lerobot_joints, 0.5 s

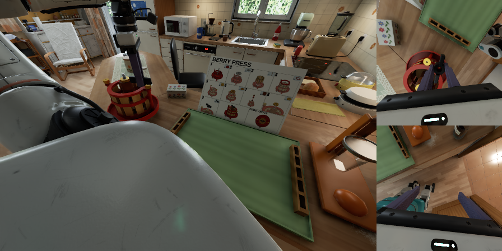R joints -12 130 47 106 137 -102 43, 330 -280 347, 0 0 -100, 0 -100 0, 128. L joints 41 129 -41 98 -61 93 -39, 219 595 237, 0 0 -100, -38 -93 0, 33. Torso joints 398. Base. Head 58 44. Camera 114 69 471, 38 61 -69, 85 -53 0
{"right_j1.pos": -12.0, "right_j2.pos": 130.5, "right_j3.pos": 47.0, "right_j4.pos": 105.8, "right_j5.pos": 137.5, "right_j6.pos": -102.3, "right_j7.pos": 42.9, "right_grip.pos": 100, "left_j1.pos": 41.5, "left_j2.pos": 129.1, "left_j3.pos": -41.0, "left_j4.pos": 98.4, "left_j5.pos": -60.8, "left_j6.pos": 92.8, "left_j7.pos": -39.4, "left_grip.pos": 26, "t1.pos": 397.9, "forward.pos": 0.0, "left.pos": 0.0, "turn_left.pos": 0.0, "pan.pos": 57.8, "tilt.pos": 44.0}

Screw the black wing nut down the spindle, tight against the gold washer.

{"right_j1.pos": -12.0, "right_j2.pos": 130.4, "right_j3.pos": 47.0, "right_j4.pos": 105.8, "right_j5.pos": 137.4, "right_j6.pos": -102.3, "right_j7.pos": 42.9, "right_grip.pos": 100, "left_j1.pos": 37.9, "left_j2.pos": 126.3, "left_j3.pos": -42.1, "left_j4.pos": 74.5, "left_j5.pos": -63.7, "left_j6.pos": 98.7, "left_j7.pos": -53.1, "left_grip.pos": 16, "t1.pos": 397.9, "forward.pos": 0.0, "left.pos": 0.0, "turn_left.pos": 0.0, "pan.pos": 57.7, "tilt.pos": 44.0}
